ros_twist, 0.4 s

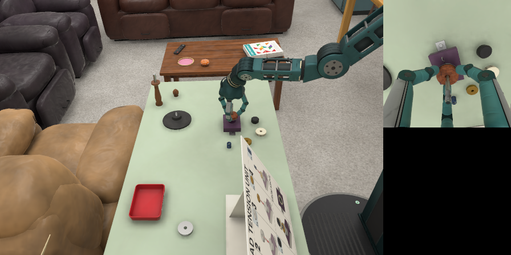R 587 -173 60, 0 0 -100, -66 75 0, 40, tips 0 -27 153, 25 14 153, -25 15 153. Base. Camera 672 824 844, 6 -76 -65, -100 -2 -7

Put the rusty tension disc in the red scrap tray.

twist: {linear: {x: 0.000, y: 0.000, z: 0.057}, angular: {x: 0.00, y: 0.00, z: 0.00}}
gripper: {position: 0.025}
thumb: {thumb_x: 0.000, thumb_y: 0.000, thumb_z: 0.000}
index: {index_x: 0.000, index_y: 0.000, index_z: 0.000}
middle: {middle_x: 0.000, middle_y: 0.000, middle_z: 0.000}
cmd_vel: {linear: {x: 0.000, y: 0.000}, angular: {z: 0.000}}
